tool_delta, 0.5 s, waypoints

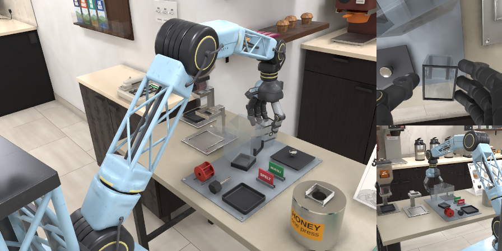R 261 593 1112, 0 100 0, -46 0 89, 62, tips 0 -46 176, 30 39 178, 0 39 178, -30 39 178. Base. Camera 697, -3 47 88, 100 6 0

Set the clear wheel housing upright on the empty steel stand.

R500500502500500500475t500519497i500490499m500490499r500490499 B500500500
